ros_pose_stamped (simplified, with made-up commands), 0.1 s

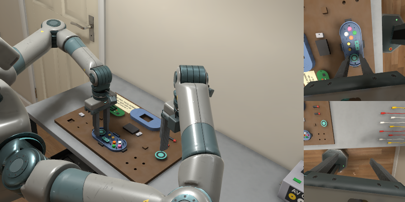R 443 -367 278, 0 0 -100, 0 -100 0, 128. L 474 139 38, 0 0 -100, -98 -18 0, 38. Base. Camera -91 -901 945, 52 66 -54, 81 -58 6
right_pose: {position: {x: 0.4430, y: -0.3668, z: 0.2778}, orientation: {x: -1.000, y: 0.000, z: 0.001, w: 0.000}}
right_gripper: {position: 0.1280}
left_pose: {position: {x: 0.4735, y: 0.1390, z: 0.0381}, orientation: {x: 0.769, y: -0.639, z: 0.000, w: 0.001}}
left_gripper: {position: 0.0377}
base: {forward: 0.0000, left: 0.0000, turn_left: 0.000}

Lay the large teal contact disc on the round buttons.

right_pose: {position: {x: 0.4429, y: -0.3668, z: 0.2778}, orientation: {x: -1.000, y: 0.000, z: 0.001, w: 0.000}}
left_pose: {position: {x: 0.4744, y: 0.1394, z: 0.0419}, orientation: {x: 0.769, y: -0.639, z: 0.000, w: 0.001}}
left_gripper: {position: 0.0557}
base: {forward: 0.0000, left: 0.0001, turn_left: 0.000}
